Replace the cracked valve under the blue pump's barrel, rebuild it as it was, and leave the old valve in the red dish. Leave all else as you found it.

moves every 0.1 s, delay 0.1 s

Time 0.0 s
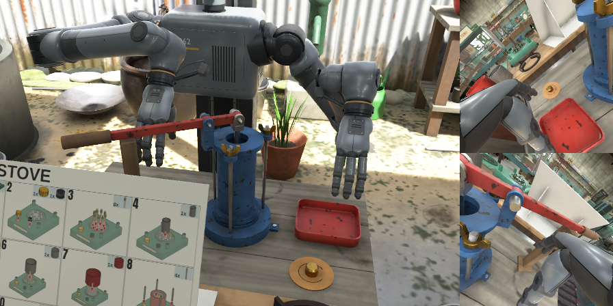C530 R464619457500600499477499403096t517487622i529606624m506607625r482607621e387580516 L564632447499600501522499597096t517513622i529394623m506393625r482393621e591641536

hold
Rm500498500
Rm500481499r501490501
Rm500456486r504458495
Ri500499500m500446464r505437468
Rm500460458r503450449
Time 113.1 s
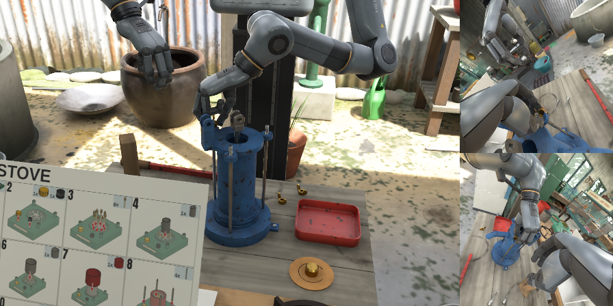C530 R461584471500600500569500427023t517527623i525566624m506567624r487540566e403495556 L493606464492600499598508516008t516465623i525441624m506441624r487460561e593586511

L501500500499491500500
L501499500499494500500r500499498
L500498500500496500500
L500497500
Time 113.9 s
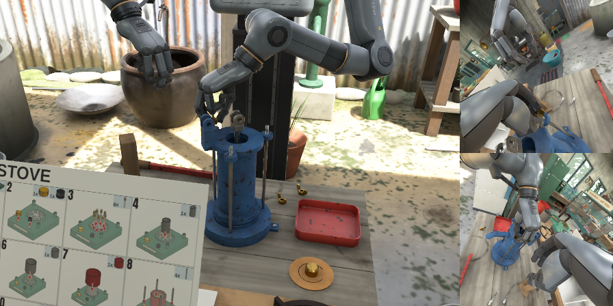C530 R461584471500600500569500427023t517527623i525566624m506567624r487540566e403495556 L493604465493600498595508530008t516465623i525441624m506441624r487458557e592587514

L507483506500497500500
L516493512500493500500
L525505518501489499500
L531513524501487499500
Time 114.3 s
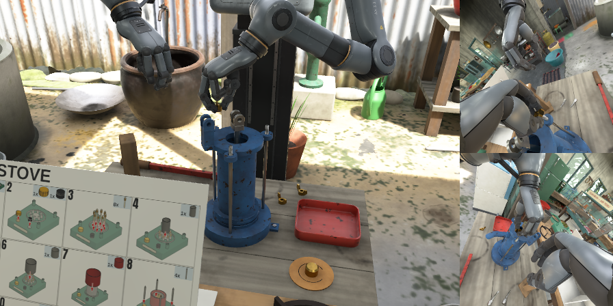C530 R461584471500600500569500427023t517527623i525566624m506567624r487540566e403495556 L497597467493600497593508535008t516465623i525441624m506441624r487458557e594588515

L536518526501487499500t504482493r500499500e526510545
L537524524501490498500
L535528521501493498500
L532532518501495499500
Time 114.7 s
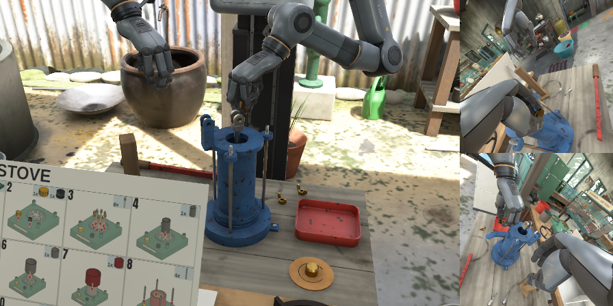C530 R461584471500600500569500427023t517527623i525566624m506567624r487540566e403495556 L512605477495600497586506551008t516465622i525441624m506441624r486457557e606591533

L530536516501496499500
L527540512501494498500
L523543508501490498500
L518547505501488499500
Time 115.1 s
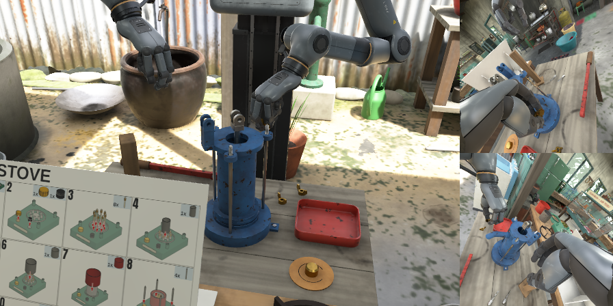C530 R461584471500600500569500427023t517527623i525566624m506567624r487540566e403495556 L525620484497600498581504558008t516465622i525441624m506441624r486457557e617589550

L513549503501487499500
L507549503500488499500
L503549503500490499500
L497547505500498499500
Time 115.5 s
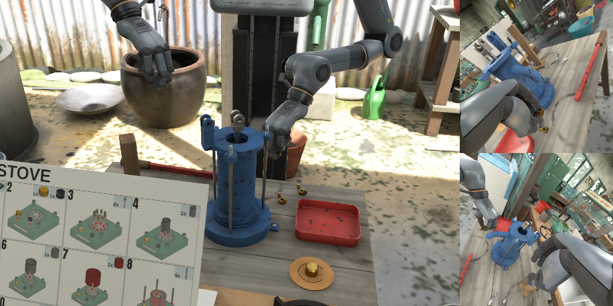C530 R461584471500600500569500427023t517527623i525566624m506567624r487540566e403495556 L531641486499600500569501572008t516465622i525441624m506441624r486457557e614589563

L492543506500506499500
L492536504500507499500
L495531502500505500500
L498523501
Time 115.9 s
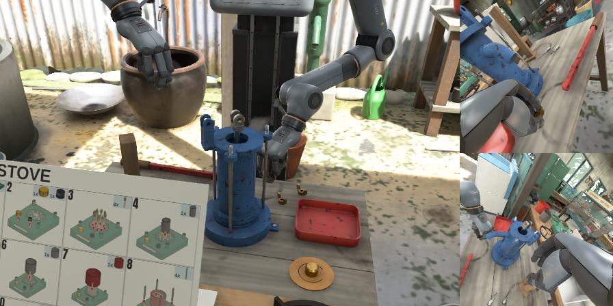C530 R461584471500600500569500427023t517527623i525566624m506567624r487540566e403495556 L529660488500600500571500570008t516465622i525441624m506441624r486457557e610591564

L500516501
L500508500
hold
hold
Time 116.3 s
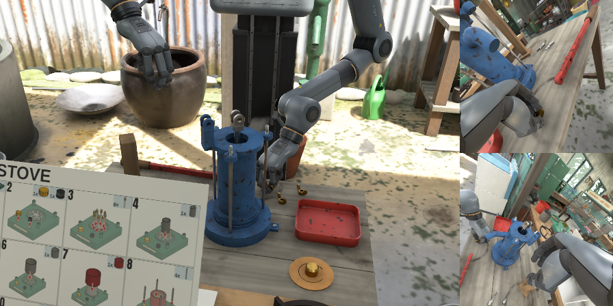C530 R461584471500600500569500427023t517527623i525566624m506567624r487540566e403495556 L529667489500600500573501568008t516466622i525442624m506441624r486457557e608592562

hold
Lt502490497i500505498m500505498
L500500500t500499500i500500501m500500501
Lt500501500i500499500m500499500
Lt500501500i500499500m500499500
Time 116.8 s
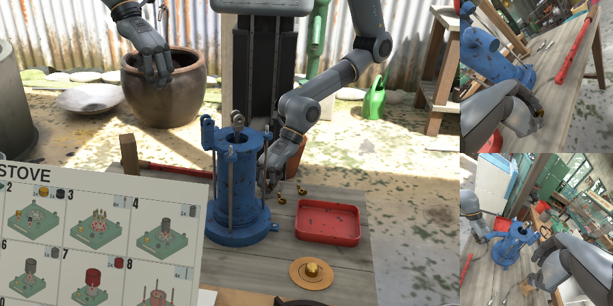C530 R461584471500600500569500427023t517527623i525566624m506567624r487540566e403495556 L528667489500600500573500568010t516467623i525441624m506440625r486457557e608592562

Lt500501499i500497499m500498499
L501498500t500502500i500497500m500497500
L501487500t501510500i501490500m500490499r500501504
L502474501500501500500t501515501i501485501m500485500r500501505
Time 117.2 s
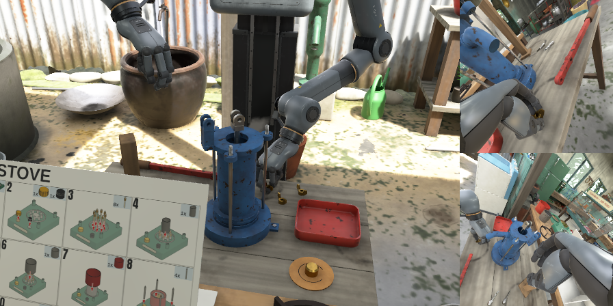C530 R461584471500600500569500427023t517527623i525566624m506567624r487540566e403495556 L529667489500600500573500569014t516469622i525438624m506438624r486457557e608592562

L505462502500505500500r500501505
L508455503500509500500r500501505
L509451503500512500500r500501504
L507451501500513500500r500501503
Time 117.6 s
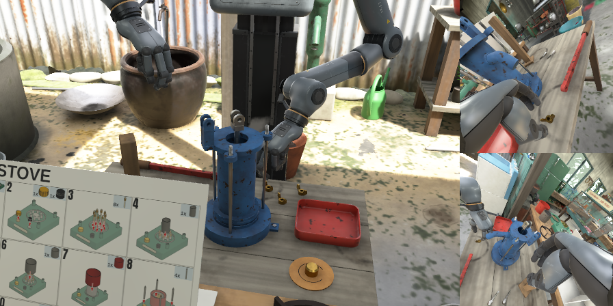C530 R461584471500600500569500427023t517527623i525566624m506567624r487540566e403495556 L531652489500600499577501563043t517483623i526424625m506423624r487459563e616588560

L501451495500513501500r500501502
L495452490500511501500
L488453485500509500500
L484456482501508500500
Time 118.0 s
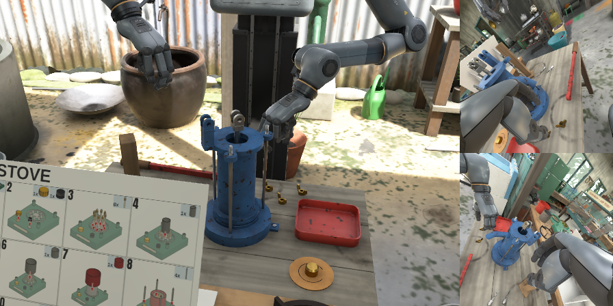C530 R461584471500600500569500427023t517527623i525566624m506567624r487540566e403495556 L531631487498600499588502548044t517484623i526423625m506423624r487460566e627581549

L481457480501507501500
L481458479500507501500
L481457480500507501500
L482458480500506500500
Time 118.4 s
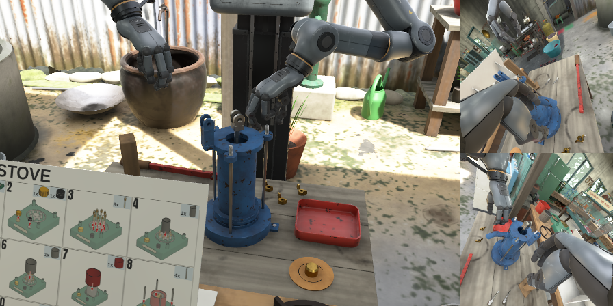C530 R461584471500600500569500427023t517527623i525566624m506567624r487540566e403495556 L524612479498600499592502538044t517484623i526423625m506423624r487460566e623580531

L482458479500506500500e479494460
L481460478500506501500
L481468472500505501500
L483479466
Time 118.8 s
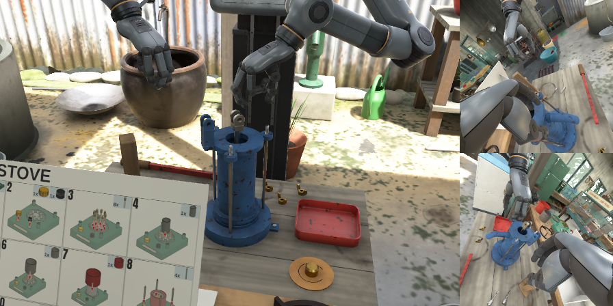C530 R461584471500600500569500427023t517527623i525566624m506567624r487540566e403495556 L515594470497600500596503529044t517484623i526423625m506423624r487460566e614577513

L484490467499500501500
L486500473499498502500
L489504481499497502500
L493505487499496501500
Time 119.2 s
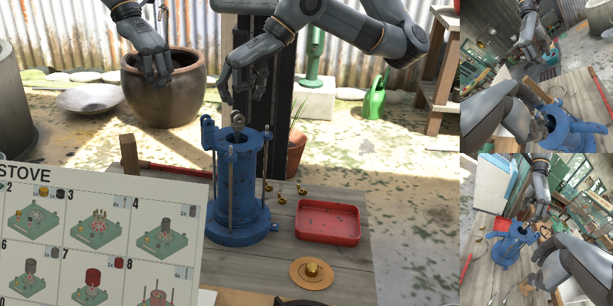C530 R461584471500600500569500427023t517527623i525566624m506567624r487540566e403495556 L508589456496600499596504528044t517484623i526423625m506423624r487460566e606574502

L497503493
hold
hold
hold
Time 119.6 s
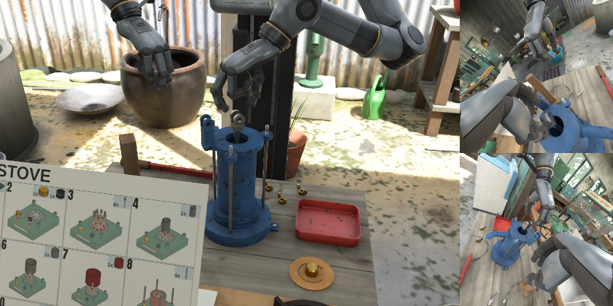C530 R461584471500600500569500427023t517527623i525566624m506567624r487540566e403495556 L506590453495600498595505531044t517484623i526423625m506423624r487460566e604574501

hold
L500513500
L501526500
L502530501500499501500
L502528501
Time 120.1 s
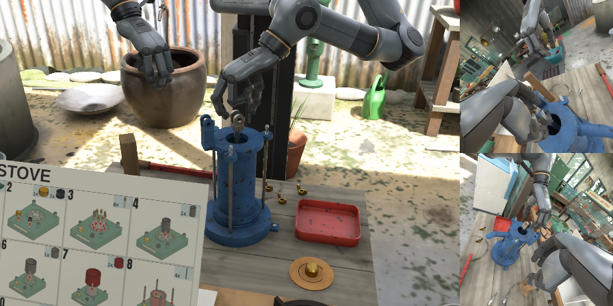C530 R461584471500600500569500427023t517527623i525566624m506567624r487540566e403495556 L506596453495600498595505531044t517484623i526423625m506423624r487460566e604575503

L502523501500500500500
L502517501
L501509500
L501503500
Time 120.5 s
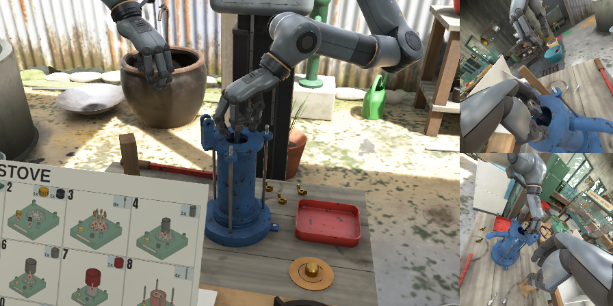C530 R461584471500600500569500427023t517527623i525566624m506567624r487540566e403495556 L507606453495600499595506532044t517484623i526423625m506423624r487460566e605578507

hold
hold
Lt500497500i500503500m500502500
Lt500495500i499506500m500505500
Lt500495500
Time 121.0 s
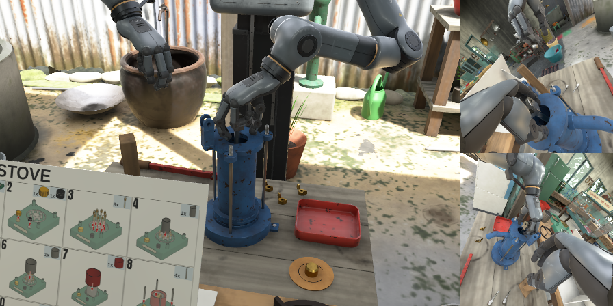C530 R461584471500600500569500427023t517527623i525566624m506567624r487540566e403495556 L507606453495600498595506532043t517483623i526424625m506424624r487460566e606578508

Lt500496500i499506500m500505500
Lt500496500i499506500m500505500
Li499506500m500504500
Lt500496500i499506500m500504500
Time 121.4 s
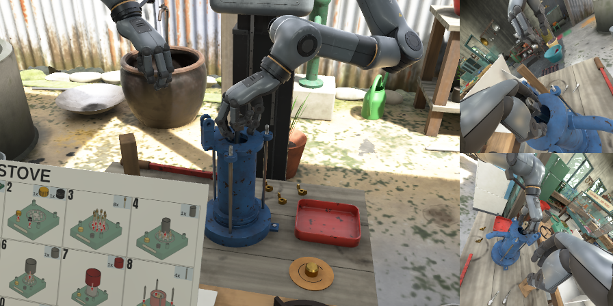C530 R461584471500600500569500427023t517527623i525566624m506567624r487540566e403495556 L507606453495600498595505532030t517478623i525432625m506430624r487460566e606578508

Lt500496500i499506499m500504500
Lt500496500i500501499m500504500
Lt500496500m500505500
Lt500496500i500499500m500505500
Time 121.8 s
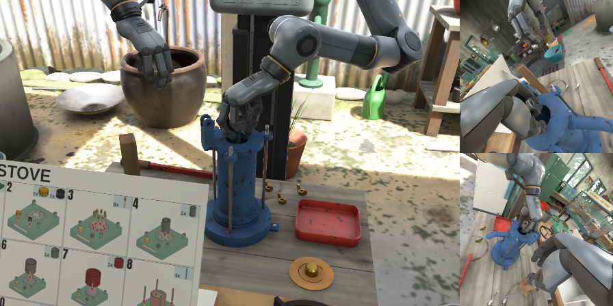C530 R461584471500600500569500427023t517527623i525566624m506567624r487540566e403495556 L507606453495600498595505532021t517473624i525437625m506435624r487460566e606578507

Lt500496500i500499500m500505500
Lt500495500m500505500
Lt500496500m500501500
Lt500496500m500499500
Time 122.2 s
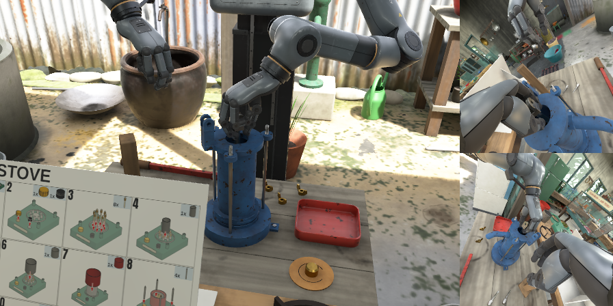C530 R461584471500600500569500427023t517527623i525566624m506567624r487540566e403495556 L507606453495600498595505532014t517468624i525435625m506441625r487460566e606578507

Lt500496500
Lt500496500
Lt500496500
Lt500496500
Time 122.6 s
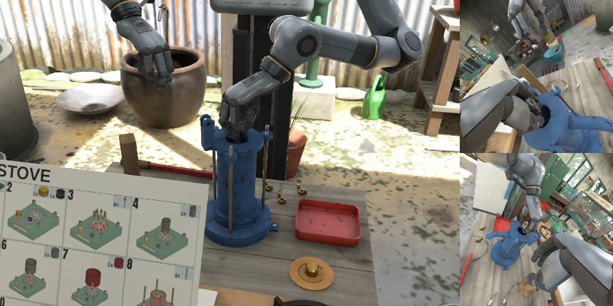C530 R461584471500600500569500427023t517527623i525566624m506567624r487540566e403495556 L507606453495600499595505532010t517463624i525435625m506440625r487460566e606578508

Lt500496500
Lt500494498i500503499m500504498
Lt502481492i499510497m500511495r500499498
Lt504470484i499516495m500516492r500500497
Lt505468482i499517494m500516492r500500497
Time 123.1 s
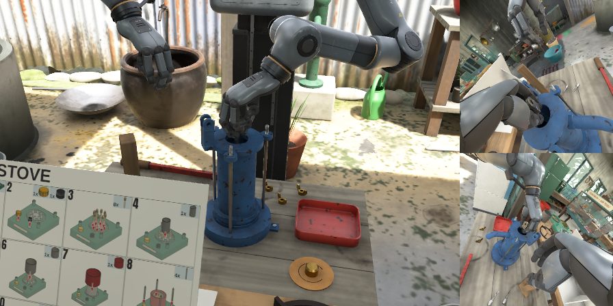C530 R461584471500600500569500427023t517527623i525566624m506567624r487540566e403495556 L508607453495600499595505532004t517459623i525436624m506441624r487460566e606578508

L499496501i499517494r500500497
L499488501r500500497
L499476500r500500497
L500464500r500500497
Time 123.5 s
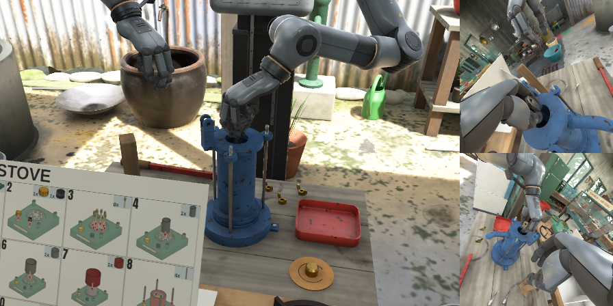C530 R461584471500600500569500427023t517527623i525566624m506567624r487540566e403495556 L507605453495600499595505532000t517457622i525437624m506443623r487460562e605578507

L500453501
L500452501r500499498
L500458501
L500467501
